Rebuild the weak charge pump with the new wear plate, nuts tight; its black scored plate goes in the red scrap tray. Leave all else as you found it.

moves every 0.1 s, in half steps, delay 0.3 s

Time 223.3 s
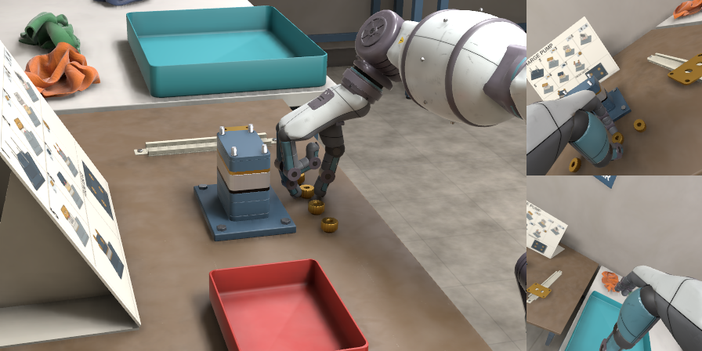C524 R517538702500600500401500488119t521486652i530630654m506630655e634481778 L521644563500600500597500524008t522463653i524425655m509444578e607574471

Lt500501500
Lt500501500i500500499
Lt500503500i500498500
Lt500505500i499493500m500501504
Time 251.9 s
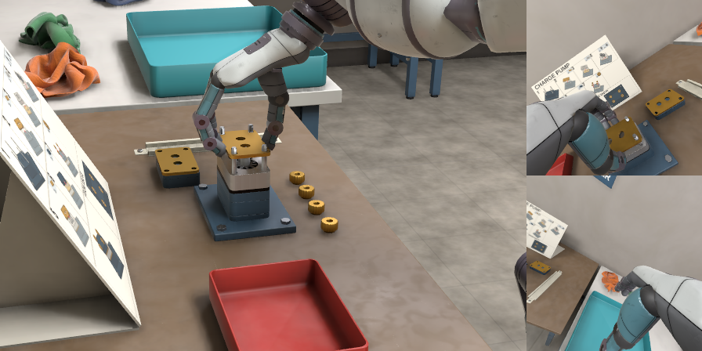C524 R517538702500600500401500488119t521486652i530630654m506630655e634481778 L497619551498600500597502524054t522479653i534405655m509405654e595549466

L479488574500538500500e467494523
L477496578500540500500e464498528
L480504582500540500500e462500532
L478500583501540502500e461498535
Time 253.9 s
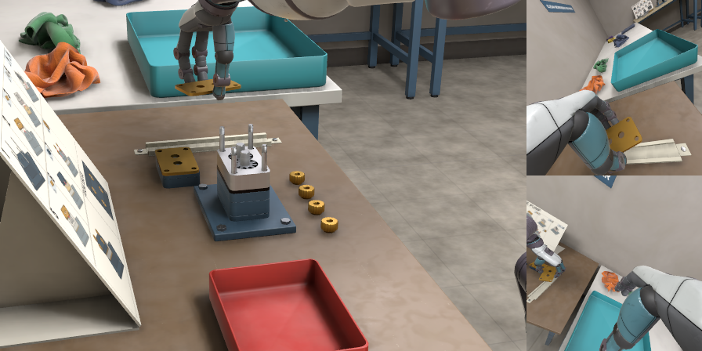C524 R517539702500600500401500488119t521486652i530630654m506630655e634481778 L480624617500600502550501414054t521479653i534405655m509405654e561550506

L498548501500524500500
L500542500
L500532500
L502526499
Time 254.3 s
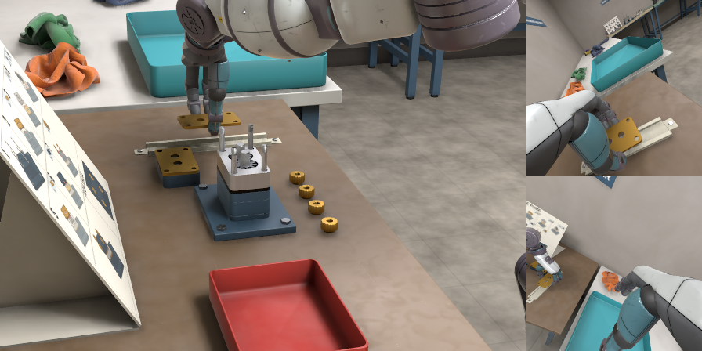C524 R517538702500600500401500488119t521486652i530630654m506630655e634481777 L480637617500600503526503403054t521479653i534405655m509405654e561559513

L502516499
L500508500
hold
hold
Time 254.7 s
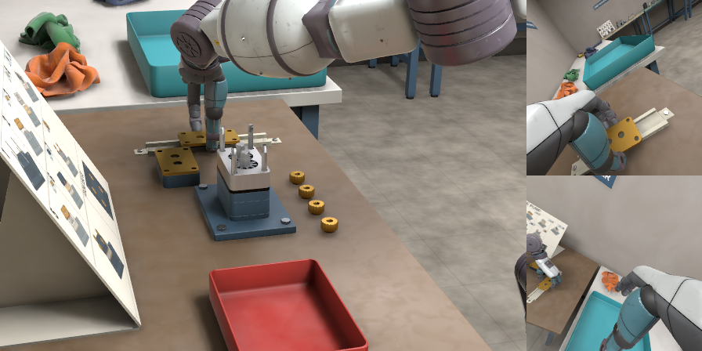C524 R517538702500600500401500488119t521486652i530630654m506630655e634481777 L480644617501600502524502403054t521479653i534405655m509405654e562562515

hold
L500506500501500502500t500486498i499508499m500506498
Lt499500500i500501500m500501500
Lt500501500i500499500m500499500
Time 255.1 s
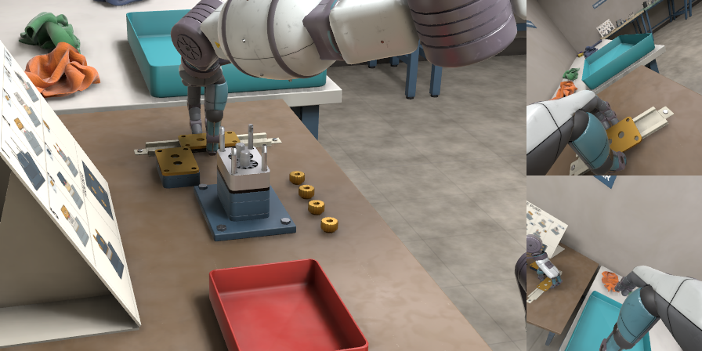C524 R517539702500600500401500488119t521486652i530630654m506630655e634481778 L480644617501600502524502403054t522480653i534405655m509405654e562562515

hold
Li500499500m500499500
Lt500501500i500499500m500499500
Lt500505500i500495500m500495500
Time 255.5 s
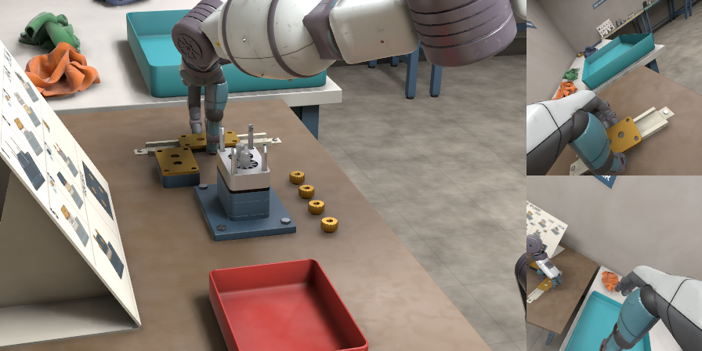C524 R517539702500600500401500488119t521486652i530630654m506630655e634481778 L480644617500600502524502403058t522481653i534403655m509403655e562562515

Lt500509500i500491500m500491500
Lt500513500i499491500m500491500
Lt500513500i499495500m500496500
Lt500510500
Lt500507500
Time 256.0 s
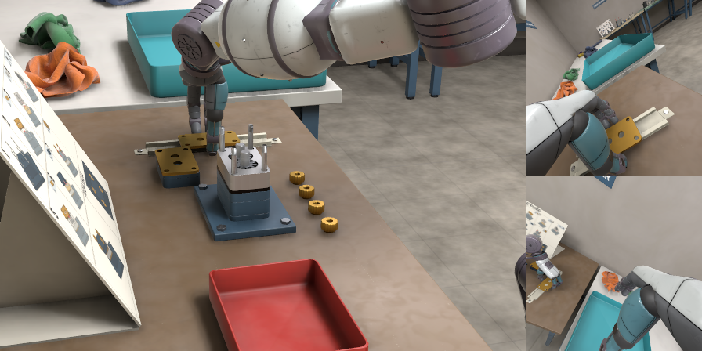C524 R517539702500600500401500488119t521486652i530630654m506630655e634481778 L480644617500600502524502403068t522485653i534396655m509396655e562563515

L500504497t500504500
Lt500502500
Lt499500500
Lt499499500
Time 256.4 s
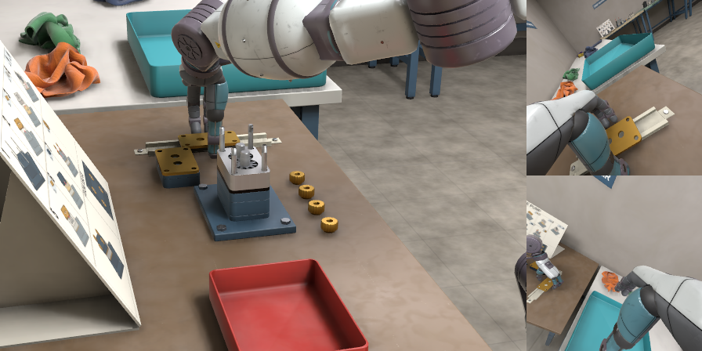C524 R517538702500600500401500488119t521486652i530630654m506630655e634481778 L480644617500600502524502403081t522495653i533393655m509394655e562563515

Lt499498500
L500500497t499497500
L500490497t499497500e498490494
L500478500t500496500e495482491
L500464500
L503466500
L500470500
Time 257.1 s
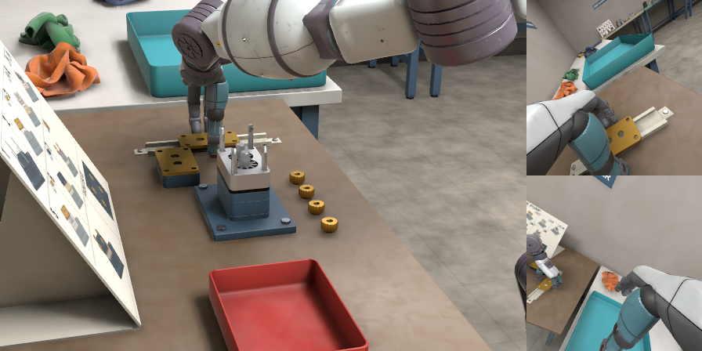C524 R517538702500600500401500488119t521486652i530630654m506630655e634481778 L480642617500600502524502403078t521492653i533393655m509394655e561560514

L500482500
L500494500
L500500500
hold
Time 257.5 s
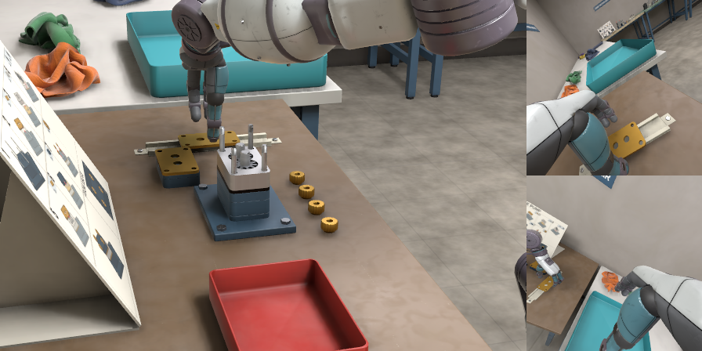C524 R517538702500600500401500488119t521486652i530630654m506630655e634481778 L480636617500600502524502403076t521491653i533393655m509394655e561558512

hold
Lt500501500i500499500m500501500
Lt500505501i497493501m499515495
Lt500514501i493485500m498540475
Lt500519499i492482498m499546453
Lt500516498i492486497m501531449
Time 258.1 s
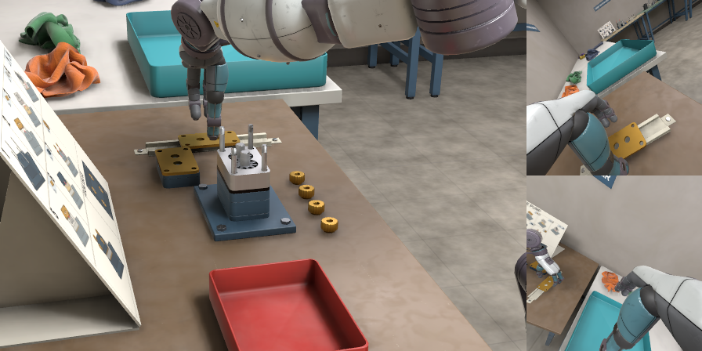C524 R517538702500600500401500488119t521486652i530630654m506630655e634481777 L480636617500600502524502403077t521491653i533393655m509395654e561558512

hold
hold
Li499500500m500501495
hold
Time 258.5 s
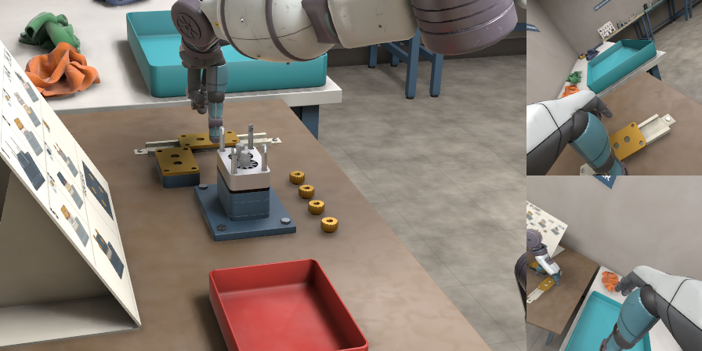C524 R517538702500600500401500488119t521486652i530630654m506630655e634481777 L480636617500600502524502403084t521512652i523371653m508445598e561558512

L502498496500492500500t500493501i499503501
L503492488500476500500t500489501i499506502
L504484476500464500500t500488501i500509502
L509478465500460500500t500489500i500510501
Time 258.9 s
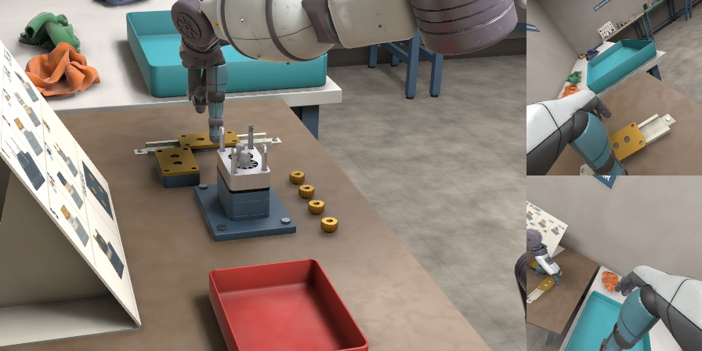C524 R517538702500600500401500488119t521486652i530630654m506630655e634481777 L480636617500600502524502403084t521513652i522371653m508446593e561558512

L513470455501460502500t500490500i500510500e521462438
L516462445501462502500t500490500i500510500
L516458439500462500500t500489500i500510500
L518458435500460500500t500489500i500510500
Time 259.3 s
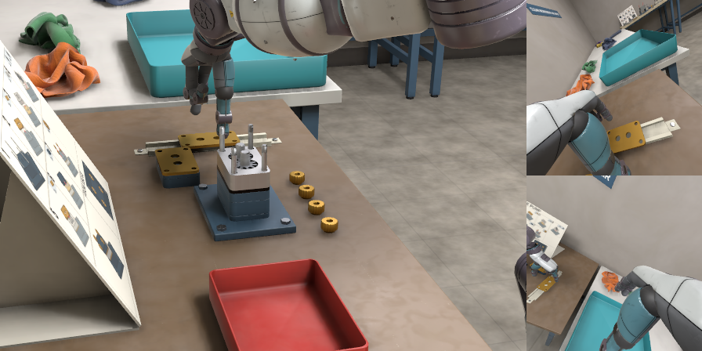C524 R517538702500600500401500488119t521486652i530630654m506630655e634481778 L482632610499600502551502414060t521496653i521384655m508446593e564552501

L517456434500460500500t500490500i500510500
L517456431500460500500t500491500i500510500
L518458432500462500500t500491500i500510500e538484448
L517458434500462500500t500491500i501510500e536482452
